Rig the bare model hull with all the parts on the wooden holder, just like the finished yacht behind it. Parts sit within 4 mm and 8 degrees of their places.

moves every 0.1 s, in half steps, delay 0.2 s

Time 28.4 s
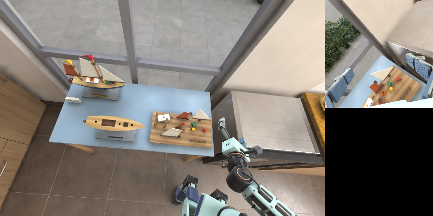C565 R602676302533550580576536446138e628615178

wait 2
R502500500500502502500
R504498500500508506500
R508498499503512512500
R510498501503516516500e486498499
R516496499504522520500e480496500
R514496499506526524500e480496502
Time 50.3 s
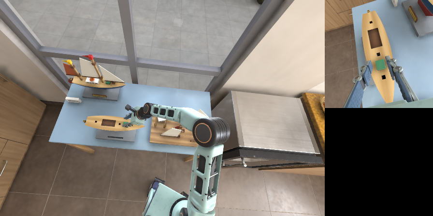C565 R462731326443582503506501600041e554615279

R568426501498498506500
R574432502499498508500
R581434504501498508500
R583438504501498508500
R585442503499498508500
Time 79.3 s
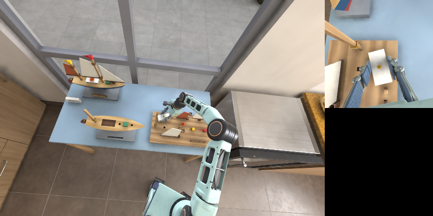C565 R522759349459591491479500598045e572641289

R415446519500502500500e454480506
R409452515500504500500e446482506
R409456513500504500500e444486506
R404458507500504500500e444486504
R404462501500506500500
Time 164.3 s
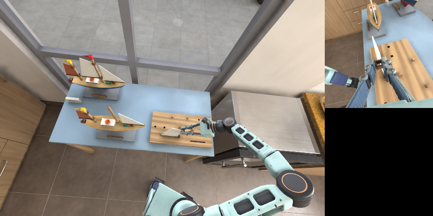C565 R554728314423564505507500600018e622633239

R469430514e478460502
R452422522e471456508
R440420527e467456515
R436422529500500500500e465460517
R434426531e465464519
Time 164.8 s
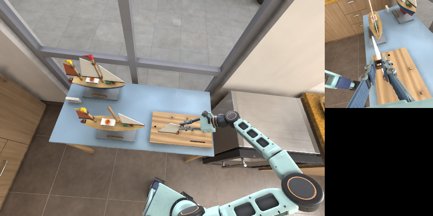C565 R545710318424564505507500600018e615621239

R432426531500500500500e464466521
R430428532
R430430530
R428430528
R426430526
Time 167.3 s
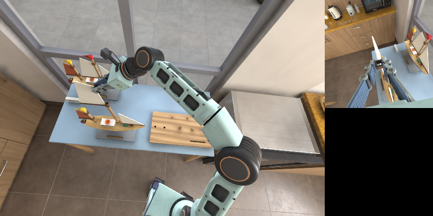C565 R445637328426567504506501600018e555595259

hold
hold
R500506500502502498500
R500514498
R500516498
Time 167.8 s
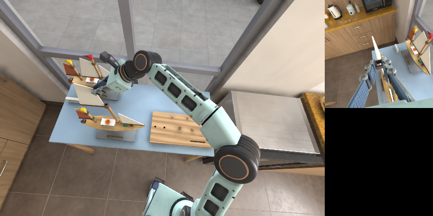C565 R444639328426567504506501600018e555595259

R502514502
R500510502
R500510500
hold
hold
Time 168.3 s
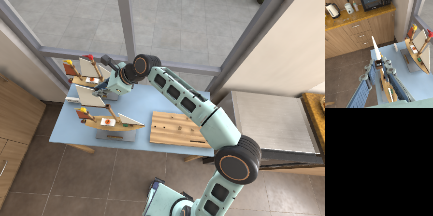C565 R444642328426567504506501600018e555595259

hold
R500514500
R502532500
R506548500e519510511
R508558499500500502500
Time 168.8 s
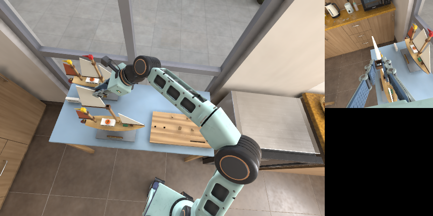C565 R445645328426568505506500600018e556596260

R510564499
R508566499500500502500
R510566499500500502500
R510566501500500502500
R510566501500500502500
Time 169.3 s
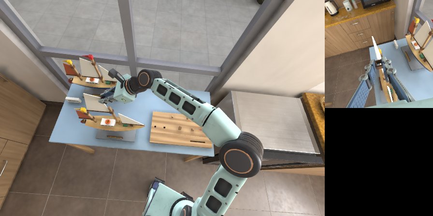C565 R447661327425566505507500600018e561600264

R508564499500500502500
R508552499e518524519
R504536500
R502526500
R500526498
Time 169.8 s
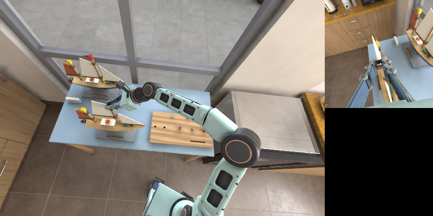C565 R449677328424565505507500600018e566606269

R500534500
R500546500
R500552500
R500556500
R500544500
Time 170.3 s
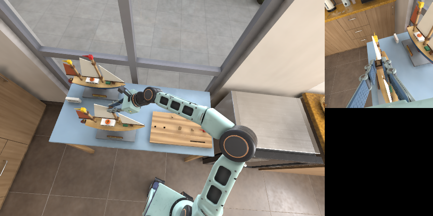C565 R449687327424565505506500600018e566610273

R500532500
R502514500
hold
hold
hold
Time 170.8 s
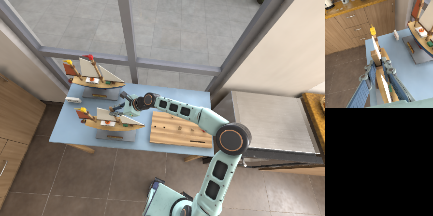C565 R449696327424565505507500600018e566614276

R500502500500500500512
hold
hold
hold
hold
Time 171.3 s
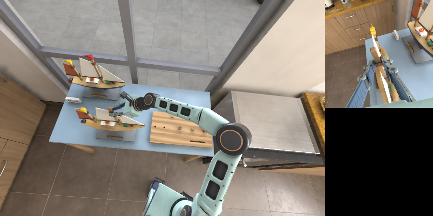C565 R449696327424565505507500600030e566614276

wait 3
R508478499
R516456499
R524444496e520476472
R530442498500500500509
R546456498
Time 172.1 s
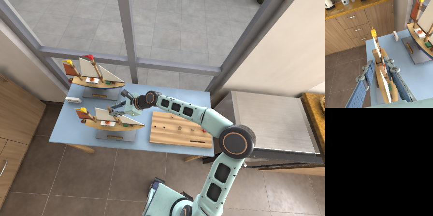C565 R452688327424565505507500600030e569610272

R564472499
R586492497
R602504500
R606514498e570516470
R604520498
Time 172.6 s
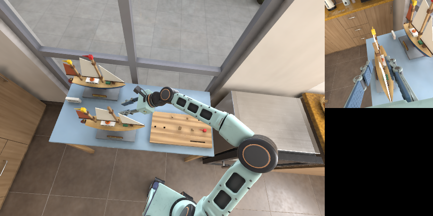C565 R472682327424565506507500600039e581607262

R604526498
R604528500
R604532500498498500500
R600534498e552532478
R602540500
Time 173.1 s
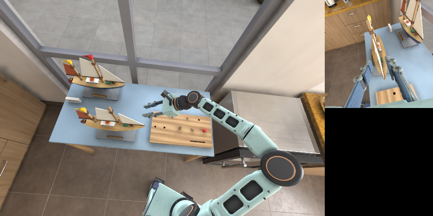C565 R500689327423564505507500600039e598612254

R600542500
R596544503
R597548505
R597546508e537544489
R599544510e533544491
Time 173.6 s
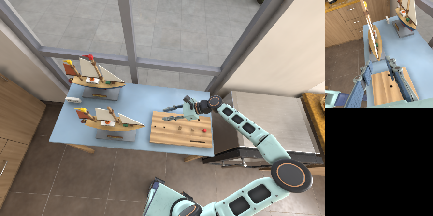C565 R527700328423564505506500600039e610621249

R599542510e528540494
R599540508
R599542504500500500500
R598546500
R598550498
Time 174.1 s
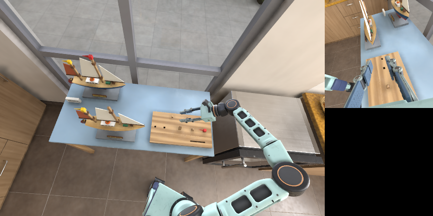C565 R554712331423563505506500600039e618633247

R592550497e520550498
R592554495e520556500
R592558491e516554503
R590560491e511552509
R588562491e509558509
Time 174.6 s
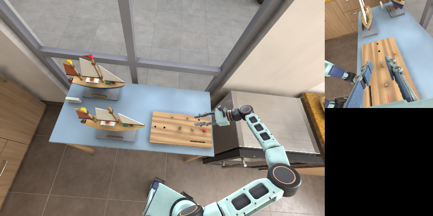C565 R580726330423563505506500600039e624647246

R584562491e505562516
R583568489e500566520
R573570490e496570522
R562570491
R536556495
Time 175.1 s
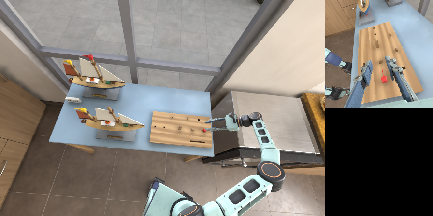C565 R603744327422563505506500600039e624665250

R514540499
R502520502
hold
hold
hold
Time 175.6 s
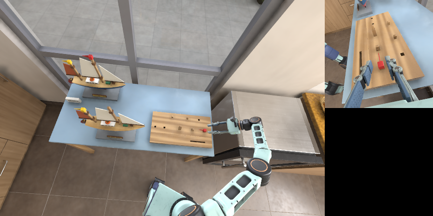C565 R608753327423563505506500600039e622674253

R492518501498500500500
R486534501
R482542501
R484540501
R486532501
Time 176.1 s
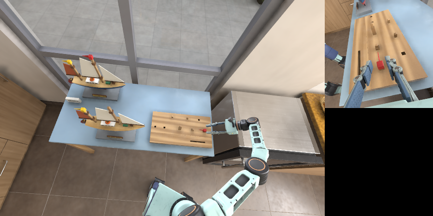C565 R606759327423563504506501600039e621677255

R490524501
hold
R498504500
R500500500500500500461
hold
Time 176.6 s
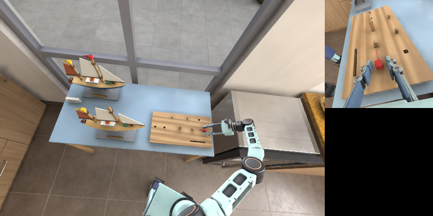C565 R603765327423563504506501600039e620680255

hold
hold
hold
hold
hold
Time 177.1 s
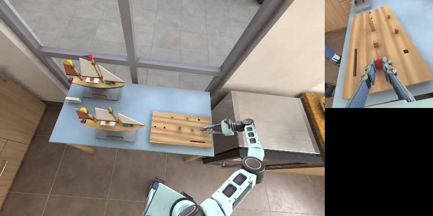C565 R604765327423563504506501600019e620680255

hold
R500482500
R498464500
R492450503e515462481
R478444504
R456436505
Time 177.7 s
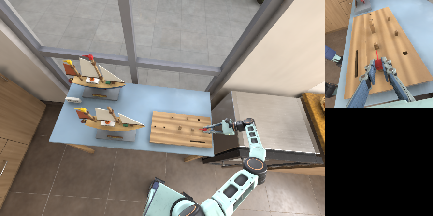C565 R603760327423563504506501600018e622674253

R437428509
R423430510
R421436510500500500500e501440488
R419440510e497446490
R415440511e492446497
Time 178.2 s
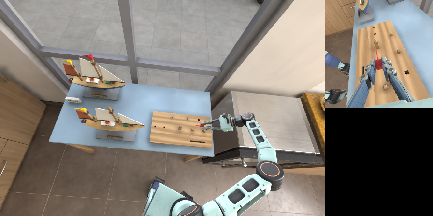C565 R588742329423564504506501600018e624656249

R414442509e488450501
R414444509e486454503
R412446509e484456505
R410446507e481454508
R412448505500500500500e479456508
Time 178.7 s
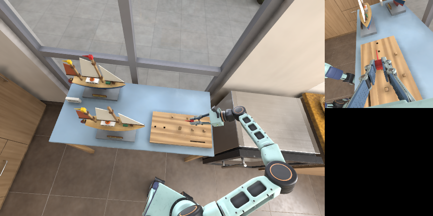C565 R564726331423564504506501600018e621642249

R410448503e477458510
R408450503e473458512
R408450501500500500500e471458512
R412452499e471460510
R409450497500500500500e469460510
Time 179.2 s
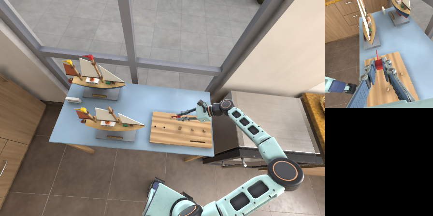C565 R540712332424565504506501600018e613630251

R409448497e465460511
R409444497e463460511
R413444497500500500500e461460511
R418442498e459462509
R418442498500500500500e457464509
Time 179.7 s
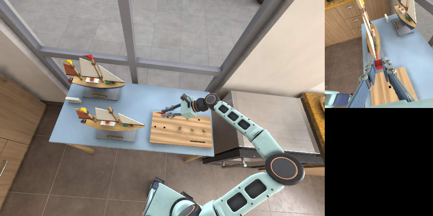C565 R515698330424565504506501600018e603618255

R416442499e455466512
R414442499502500500500e453466512
R414444499e451470512
R414448499500500500500e449474514
R410450499500500500500e445476516
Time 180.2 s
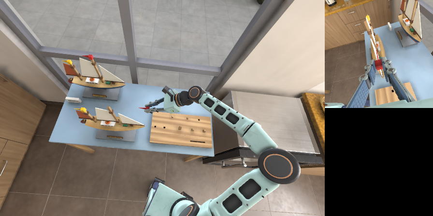C565 R492682330425566504506501600018e590608257

R406458499e443480518
R404466497e441484519
R402478498e439488521
R399486496e438492525
R407502495e444500524
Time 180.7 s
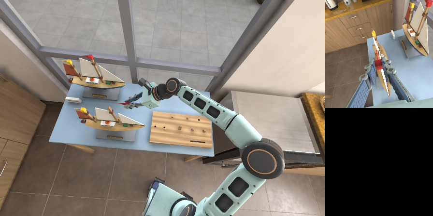C565 R466671329426567503505501600018e573603263

R423516496502502500500e452506524
R450524498e469510520
R476526500
R494518500
hold
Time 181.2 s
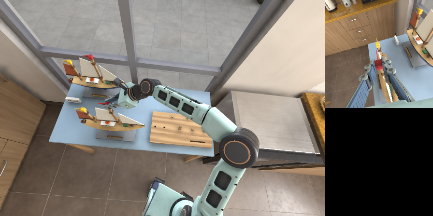C565 R446673327426567504506501600018e562604268

hold
hold
R500510500
R500518500500500498500
R500520500
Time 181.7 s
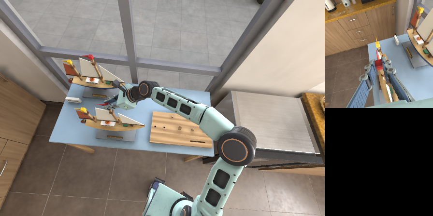C565 R446675327426567504506501600018e562605269

R502518500
R502518500
R502520502
R500514500
hold
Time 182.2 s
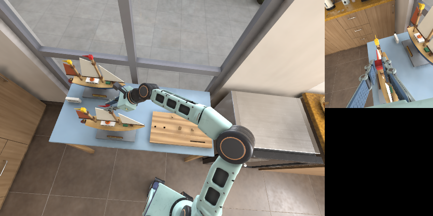C565 R446680327426567504506501600018e562607271

hold
R500500500
R500500500498500500512
R500500500
hold
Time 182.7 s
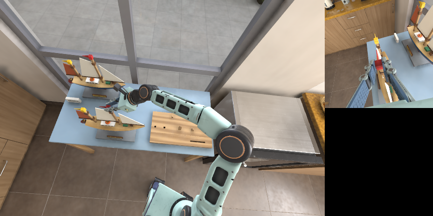C565 R446682327426567504506501600018e562607271

hold
hold
hold
R506484500
R514466499
R520452498
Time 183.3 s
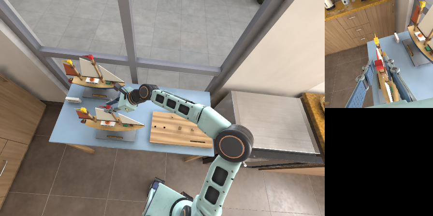C565 R446681327426567503506502600031e562606270

R522446498
R524440494e518480473
R529436488
R536434475500498502500
R541436463
